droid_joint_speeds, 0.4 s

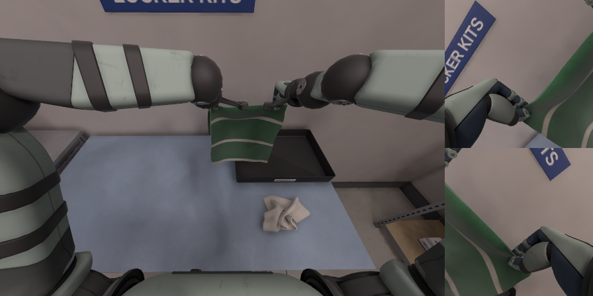R joints 158 29 40 113 45 7 -13, 560 -168 1182, 34 -1 -94, 94 1 34, 2, tips 12 27 105, 14 41 105, 3 41 106, -10 38 102. L joints 145 8 61 99 62 6 1, 563 27 1179, 34 0 -94, -94 -1 -34, 2, tips 12 -26 105, 16 -40 105, 3 -40 106, -11 -39 103. Torso joints 739. Base. Head 0 50. Camera 134 7 1467, 64 0 -77, 0 -100 0

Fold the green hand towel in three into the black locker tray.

[-0.02, -0.04, 0.01, -0.02, 0.00, 0.00, 0.02, 1.00, 0.000, 0.000, 0.000, 0.000, 0.000, 0.000, 0.000, 0.000, 0.000, 0.000, 0.000, 0.000, -0.01, 0.03, -0.01, 0.01, -0.01, 0.01, -0.01, 1.00, 0.000, 0.000, 0.000, 0.000, 0.000, 0.000, 0.000, 0.000, 0.000, 0.000, 0.000, 0.000, 0.000, -0.050, -0.230, 0.004, 0.00, 0.00]
